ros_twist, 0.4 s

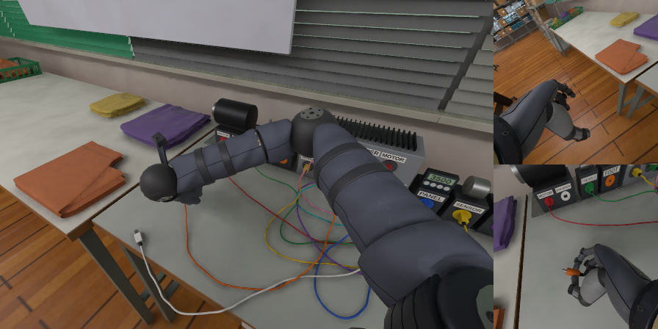R 625 -111 848, 65 28 -71, 3 -94 -34, 2, tips 18 34 106, 22 58 108, 6 45 63, -10 43 56, -22 42 51. L 430 381 1091, 9 -24 -97, -94 -34 -1, 51, tips 15 -2 124, 15 -92 125, 6 -43 74, -10 -40 66, -21 -39 59. Base. Head -31 38. Camera 124 -44 1305, 68 -41 -62, -51 -86 0

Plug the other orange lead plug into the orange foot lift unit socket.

right_twist: {linear: {x: -0.050, y: -0.220, z: 0.025}, angular: {x: 0.39, y: -0.06, z: -0.54}}
right_gripper: {position: 0.000}
right_thumb: {thumb_x: 0.001, thumb_y: -0.005, thumb_z: 0.005}
right_index: {index_x: -0.002, index_y: 0.005, index_z: 0.002}
right_middle: {middle_x: 0.000, middle_y: 0.000, middle_z: 0.000}
right_ring: {ring_x: 0.000, ring_y: 0.000, ring_z: 0.000}
right_little: {little_x: 0.000, little_y: 0.000, little_z: 0.000}
left_twist: {linear: {x: 0.000, y: 0.000, z: 0.000}, angular: {x: 0.00, y: 0.00, z: 0.00}}
left_gripper: {position: 0.051}
left_thumb: {thumb_x: 0.000, thumb_y: 0.000, thumb_z: 0.000}
left_index: {index_x: 0.000, index_y: 0.000, index_z: 0.000}
left_middle: {middle_x: 0.000, middle_y: 0.000, middle_z: 0.000}
left_ring: {ring_x: 0.000, ring_y: 0.000, ring_z: 0.000}
left_little: {little_x: 0.000, little_y: 0.000, little_z: 0.000}
cmd_vel: {linear: {x: 0.000, y: 0.000}, angular: {z: 0.000}}
head: {pan: 0.00, tilt: 0.00}
